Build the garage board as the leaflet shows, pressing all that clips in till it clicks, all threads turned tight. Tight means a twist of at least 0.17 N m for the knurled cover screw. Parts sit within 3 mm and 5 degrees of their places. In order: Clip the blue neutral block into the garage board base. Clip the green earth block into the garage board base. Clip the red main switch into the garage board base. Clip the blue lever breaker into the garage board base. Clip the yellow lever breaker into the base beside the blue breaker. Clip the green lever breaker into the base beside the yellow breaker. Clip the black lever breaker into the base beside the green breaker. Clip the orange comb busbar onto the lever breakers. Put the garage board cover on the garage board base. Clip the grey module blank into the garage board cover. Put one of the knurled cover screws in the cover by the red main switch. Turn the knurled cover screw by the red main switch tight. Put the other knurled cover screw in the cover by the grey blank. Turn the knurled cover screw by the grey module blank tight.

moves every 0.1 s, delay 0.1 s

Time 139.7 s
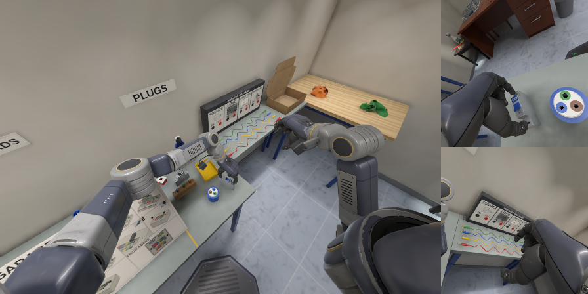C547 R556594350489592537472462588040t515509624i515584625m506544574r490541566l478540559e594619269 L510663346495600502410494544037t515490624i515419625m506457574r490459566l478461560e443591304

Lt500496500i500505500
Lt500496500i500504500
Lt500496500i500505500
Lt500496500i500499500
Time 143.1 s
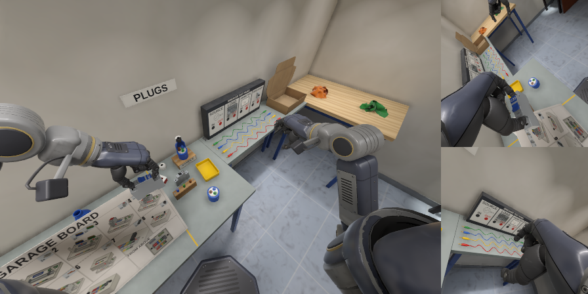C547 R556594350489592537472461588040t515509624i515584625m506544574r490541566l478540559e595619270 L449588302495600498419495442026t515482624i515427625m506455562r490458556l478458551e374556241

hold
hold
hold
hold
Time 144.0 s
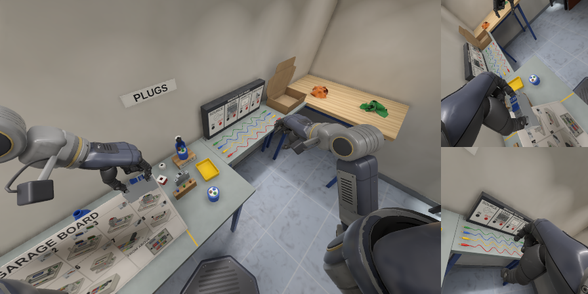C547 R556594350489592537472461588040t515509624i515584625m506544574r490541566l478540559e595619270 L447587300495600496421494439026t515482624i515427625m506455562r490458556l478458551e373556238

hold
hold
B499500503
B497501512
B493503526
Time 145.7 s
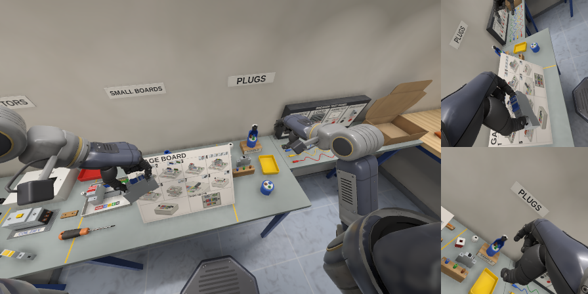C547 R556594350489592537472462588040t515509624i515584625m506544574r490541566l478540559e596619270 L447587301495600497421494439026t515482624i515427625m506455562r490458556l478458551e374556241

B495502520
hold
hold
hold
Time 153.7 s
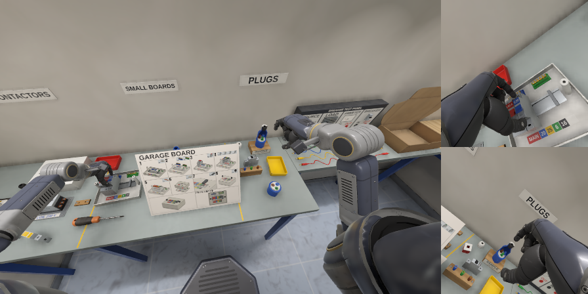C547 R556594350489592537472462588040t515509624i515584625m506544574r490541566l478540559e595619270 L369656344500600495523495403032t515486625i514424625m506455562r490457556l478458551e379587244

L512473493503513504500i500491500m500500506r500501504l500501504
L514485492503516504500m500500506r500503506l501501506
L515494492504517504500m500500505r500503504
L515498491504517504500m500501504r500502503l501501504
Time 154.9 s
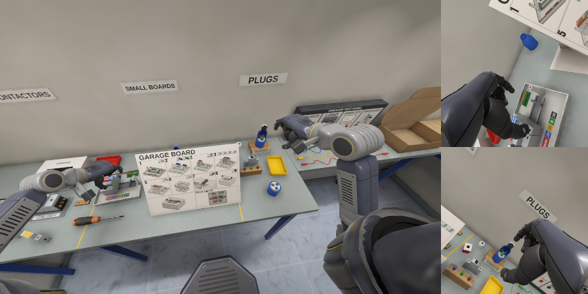C547 R556594350489592537472462588040t515509624i515584625m506544574r490541566l478540559e595619270 L385645335484597517454508411047t515496624i514412625m506456574r490460566l479461559e379588227

L513499492503516505500
L512500493503514504500e502503497
L509500494502511503500
L506500495502508502500
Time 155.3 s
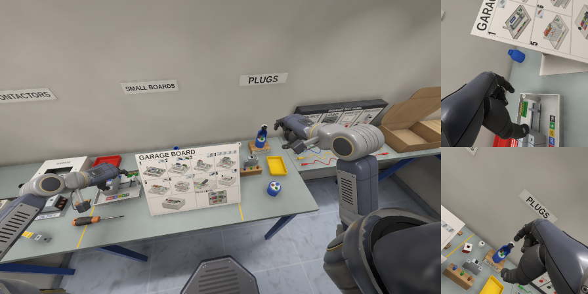C547 R556594350489592537472462588040t515509624i515584625m506544574r490541566l478540559e595619270 L391644333482595527434509425047t515496624i514412625m506456574r490460566l479461559e381590225

L503499497501504501500
hold
hold
hold
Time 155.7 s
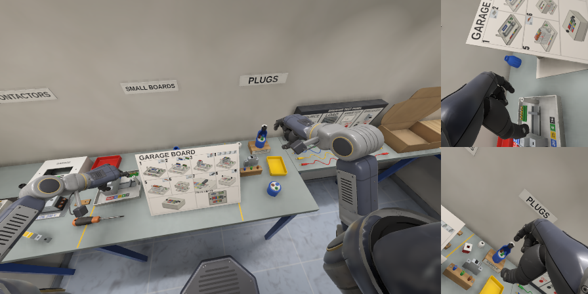C547 R556594350489592537472462588040t515509624i515584625m506544574r490541566l478540559e595619270 L392644332482594530429508430047t515496624i514412625m506456574r490460566l479461559e381591224

hold
L501500499
L501501499
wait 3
B500502500
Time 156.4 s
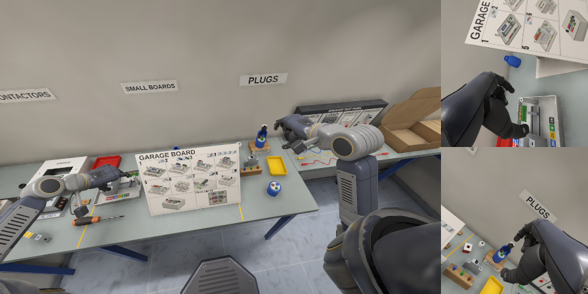C547 R556594350489592537472462588040t515509624i515584625m506544574r490541566l478540559e595619270 L392645332482594529429508430047t515496624i514412625m506456574r490460566l479461559e381591224

B499508500
B497517500
B495526500
B493534500
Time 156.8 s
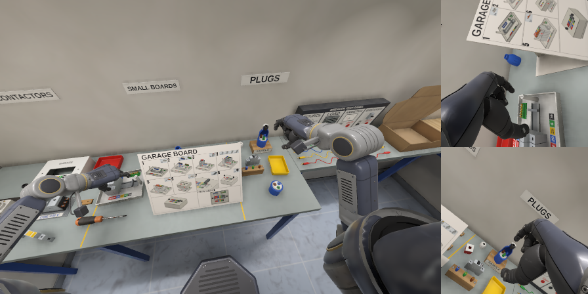C547 R556595350488592537472462588040t515509624i515584625m506544574r490541566l478540559e594619270 L391645331482594529429508430047t515496624i514412625m506456574r490460566l479461559e381591223

B492541500
B491548499
B491553499
B490558500
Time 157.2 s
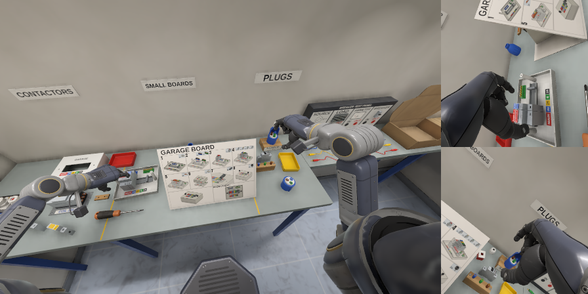C547 R556594350489592537472461588040t515509624i515584625m506544574r490541566l478540559e597619271 L392645331482594529429508430047t515496624i514412625m506456574r490460566l479461559e384591224

B489561500
B488563500
B488565500
B488565500
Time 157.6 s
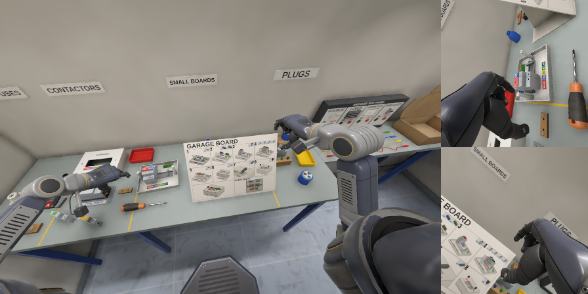C547 R556594350489592537472462588040t515509624i515584625m506544574r490541566l478540559e598619271 L392645331482594529429508430047t515496624i514412625m506456574r490460566l479461559e385591225

B488563499
B488560499
B489557500
B491553500
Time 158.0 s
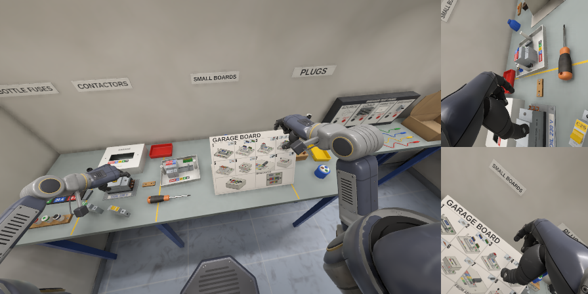C547 R556594350489592537472462588040t515509624i515584625m506544574r490541566l478540559e598619271 L392645332482594529429508430047t515496624i514412625m506456574r490460566l479461559e385591225

B492547500
B493540500
B494532500
B495524499
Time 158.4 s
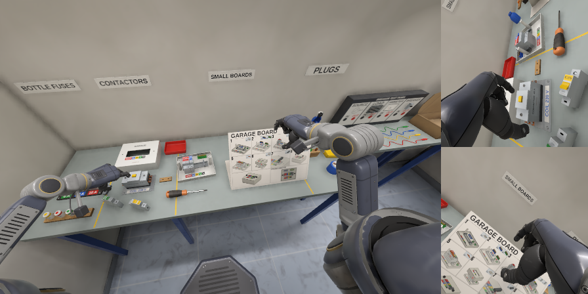C547 R557594350489592537472462588040t515509624i515584625m506544574r490541566l478540559e598619271 L393645332483594529429509430047t515496624i514412625m506456574r490460566l479461559e384591225

B497516500
hold
hold
hold
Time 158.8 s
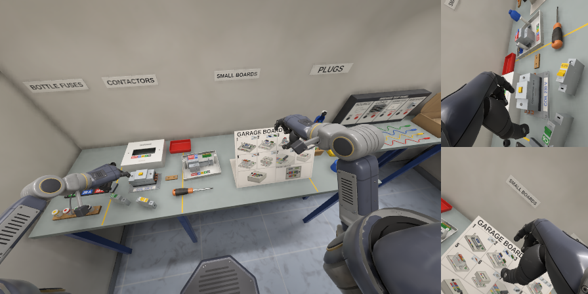C547 R557594350489592537472461588040t515509624i515584625m506544574r490541566l478540559e596619270 L393645332482594529429509430047t515496624i514412625m506456574r490460566l479461559e382591224

hold
hold
hold
hold
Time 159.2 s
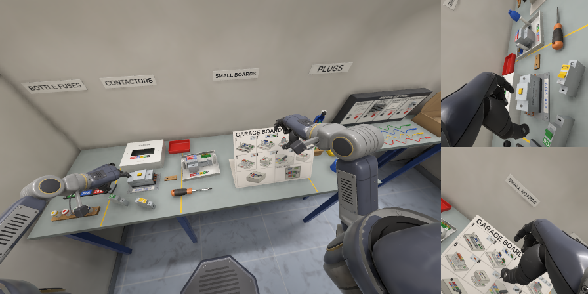C547 R556594350489592537472462588040t515509624i515584625m506544574r490541566l478540559e595619270 L392645332482594529429508430047t515496624i514412625m506456574r490460566l479461559e381591224

hold
hold
L504499498499503500500
L506499496498507500500
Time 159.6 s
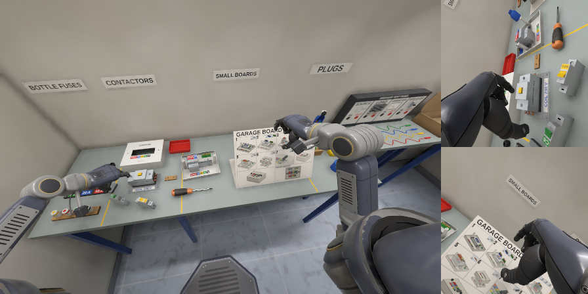C547 R556594350489592537472462588040t515509624i515584625m506544574r490541566l478540559e595619270 L392645331482594529428508431047t515496624i514412625m506456574r490460566l479461559e381591224

L507499495496510501500
L509499494495512501500
L511499493494514501500
L513499493494516501500
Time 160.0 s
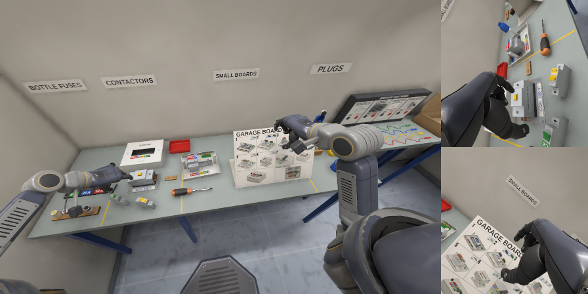C547 R556594350489592537472461588040t515509624i515584625m506544574r490541566l478540559e595619270 L396645329486596526418504443047t515496624i514412625m506456574r490460566l479461559e380590227

L513499493494516501500e495491517
L513499492494516500500e495490518
L513499492493516500500
L513499493493516501500
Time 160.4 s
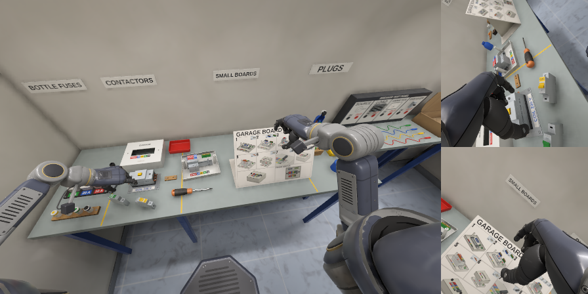C547 R556594350489592537472462588040t515509624i515584625m506544574r490541566l478540559e595619270 L402645326491598520406498465047t515496624i514412625m506456574r490460566l479461559e378586233

L512499493494516501500
L513500493494516501500
L513499493493516501500
L513499492493516501500e500491523
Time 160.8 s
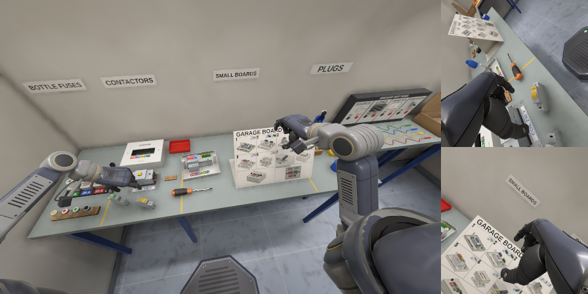C547 R556594350489592537472462588040t515509624i515584625m506544574r490541566l478540559e595619270 L407645323493599512401495489047t515496624i515412625m506456574r490460566l479461559e377584241

L513502493494516501500e501492521
L513506493494516500500
L511516494494513500500
L509525495496510501500
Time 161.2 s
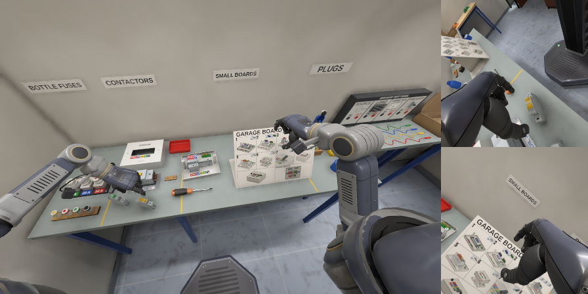C547 R556594350489592537472461588040t515509624i515584625m506544574r490541566l478540559e595619270 L413647320495600504401494514047t515496624i515412625m506456574r490460566l479461559e378581250

L505525497498506501500
L501519498
L501510498
hold
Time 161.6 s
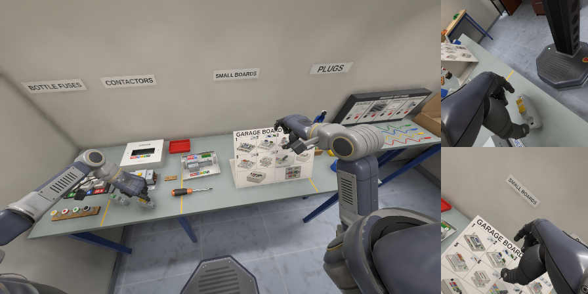C547 R556594350489592537472462588040t515509624i515584625m506544574r490541566l478540559e595619270 L414657319494600501402494521047t515496624i514412625m506456574r490460566l479461559e381586255

L500499499
Le500498503
hold
hold
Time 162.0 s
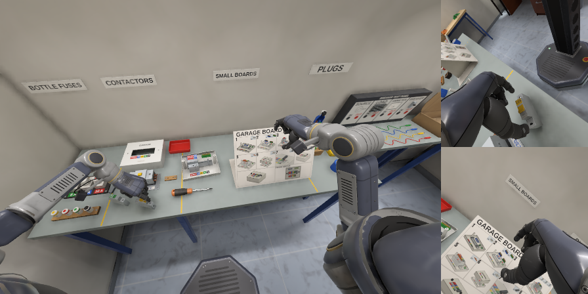C547 R556594350489592537472461588040t515509624i515584625m506544574r490541566l478540559e595619270 L414657319494600501402494521047t515496624i514412625m506456574r490460566l479461559e381586255

L501507501t500494500i500505500
L501515502500500499500i500506500
L501516501t500494500i500506500
L500513500t500495500i500506500
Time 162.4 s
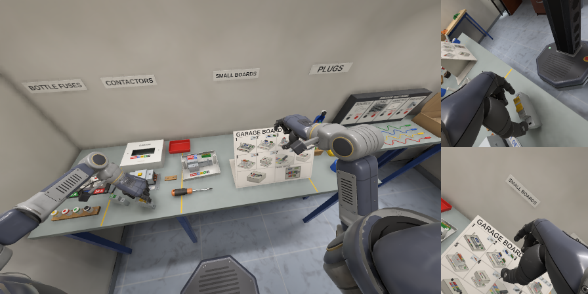C547 R556594350489592537472461588040t515509624i515584625m506544574r490541566l478540559e595619270 L414661320495600501402495521040t515491624i515417625m506456574r490460566l479461559e382588256

L500507499t500495500i500505500
Li500505500
Lt500496500i500505500
Lt500496500i500505500
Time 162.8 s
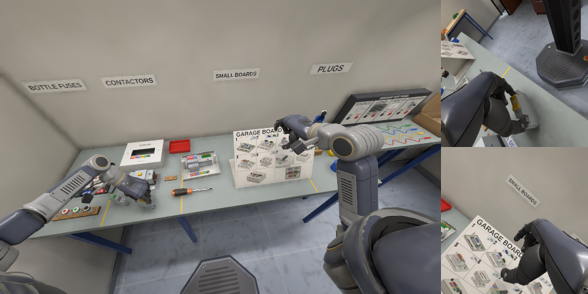C547 R556594350489592537472462588040t515509624i515584625m506544574r490541566l478540559e595619270 L414664320495600501402495521031t515486624i515423625m506456574r490460566l479461559e383590257

Li500505500
Lt500496500i500499500
Lt501498500i501503500
Lt501493500i501508499m500500498r500499498l500500499
Lt501489499i502514498m500500497r500500497l501500497
Lt501488498m500500497
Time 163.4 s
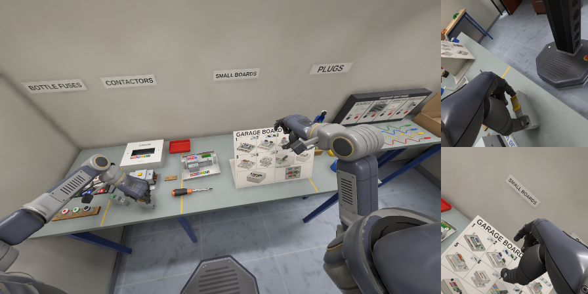C547 R556594350489592537472462588040t515509624i515584625m506544574r490541566l478540559e595619270 L414664320495600501402494521026t515483624i515426625m506457573r490460565l479461559e383590256

L501498499t501486498i502514497m500500497r500500497e499496502
L500490499m500500497r500500497l500500498e497492501
L500478499i501514497m500500497l500500498e495489499
L500464499m500500497r500500497l500500498e493484497
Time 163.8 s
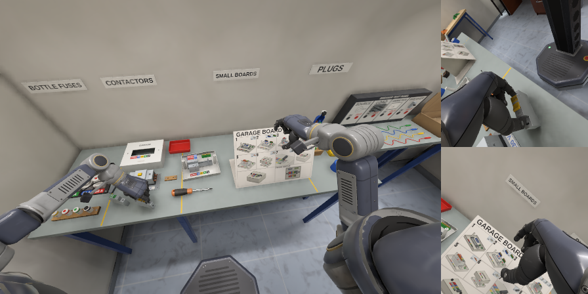C547 R556594350489592537472462588040t515509624i515584625m506544574r490541566l478540559e595619269 L414661320495600501402494521026t515482624i516427625m506456569r491460562l479461556e382588256

L501454499500499500500m500500497l500499498e492479498
L503449501500497500500m500500497r500500497l500499498e492477499
L506449504500495500500e494478501
L511461511500489500500m500500497r499499498l500499498e497485503
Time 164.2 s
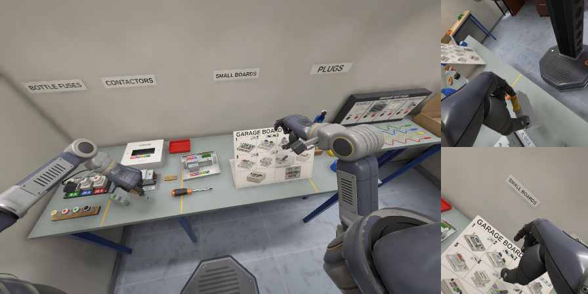C547 R556594350489592537472461588040t515509624i515584625m506544574r490541566l478540559e595619270 L415641321494600501402494518026t515482624i515427625m506456566r491460559l479460553e379579255

L517476516500484500500e500492506
L520488518500482500500e501497506
L519495518500481500500m500499499r500499499l500499499e502499507
L519499518500481500500e502500506
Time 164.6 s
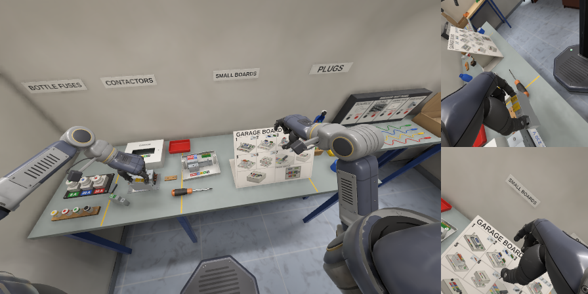C547 R556594350489592537472462588040t515509624i515584625m506544574r490541566l478540559e595619270 L422632328494600500400494494026t515482624i515427625m506456563r490459557l478459552e378575256

L520500517500481499500e503500509
L519500518500481500500m500499500r500498499
L519499518501481500500
L519499518501482500500
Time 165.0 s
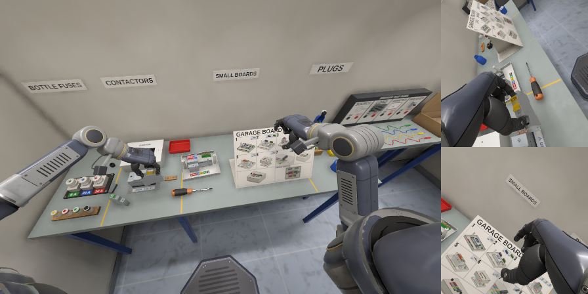C547 R556594350489592537472462588040t515509624i515584625m506544574r490541566l478540559e595619270 L430632336494600497406494466026t515482624i515427625m506455563r490458556l478458551e379574260

L519499517500481500500
L519498517500481500500e504491514
L519499518501481500500e505488516
L519499518501481500500
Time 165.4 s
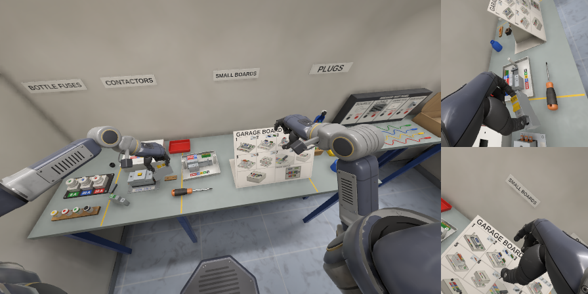C547 R556594350489592537472462588040t515509624i515584625m506544574r490541566l478540559e595619270 L439632344495600496419494441026t515482624i515427625m506455563r490457556l478458551e381572265

L519499517500481500500
L519498518500481500500
L519499518500481500500
L519499518501481500500
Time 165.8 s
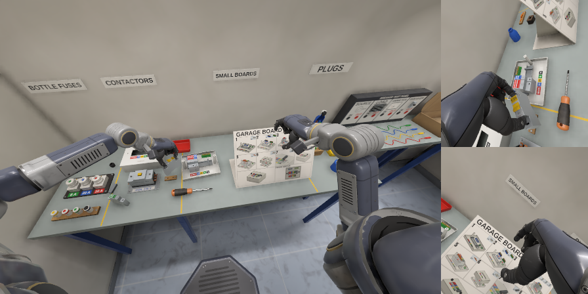C547 R556594350489592537472462588040t515509624i515584625m506544574r490541566l478540559e595619270 L447632353496600495439494421026t515482624i515427625m506455563r490457556l478458551e384567273

L519499517501481500500e516490523
L519498517500481500500e518490524
L518499517500481500500e521493525
L519499517500481500500e522496524
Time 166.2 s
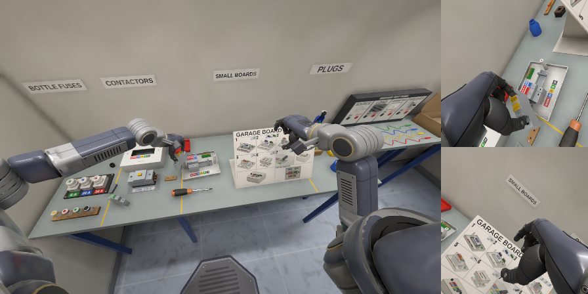C547 R556594350489592537472462588040t515509624i515584625m506544574r490541566l478540559e595619270 L456632362498600494467493406026t515482624i515427625m506455563r490457556l478458551e393562286

Re500499500 L519498518501481500500
L519499518500481500500
L519500517500481500500
L519502517500481500500
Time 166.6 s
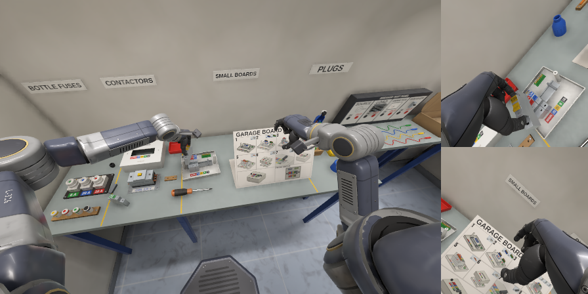C547 R556594350489592537472462588040t515509624i515584625m506544574r490541566l478540559e595619269 L463632369499600493492493401026t515482624i515427625m506455563r490457556l478458551e401561294

L518505517501481500500
L516519515501483500500
L513532512500486500500
L508539506500492500500e525521509
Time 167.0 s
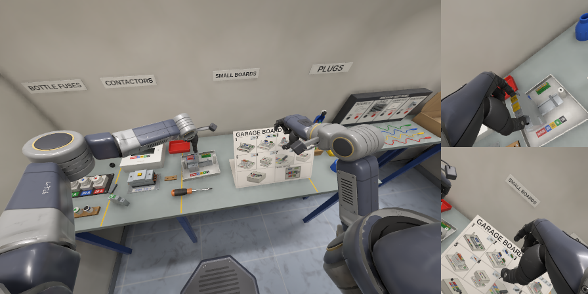C547 R556594350489592537472461588040t515509624i515584625m506544574r490541566l478540559e594619269 L471638377501600494518494402026t515482624i515427625m506455563r490457556l478458551e415565302

L502539501501497500500e514519503
L499532499e508518500
L499522498e505514499
L499511499e504507500
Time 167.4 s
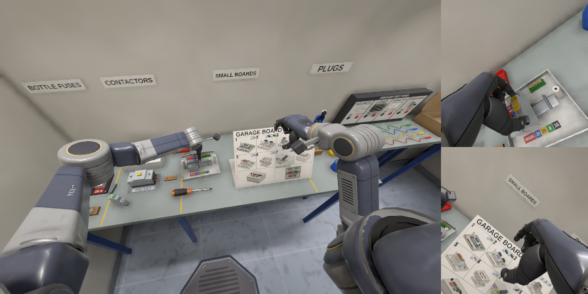C547 R556594349489592537472462588040t515509624i515584625m506544574r490541566l478540559e595619269 L473654378501600494523494403026t515482624i515427625m506455563r490457556l478458551e422573304

hold
hold
hold
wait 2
L499498498
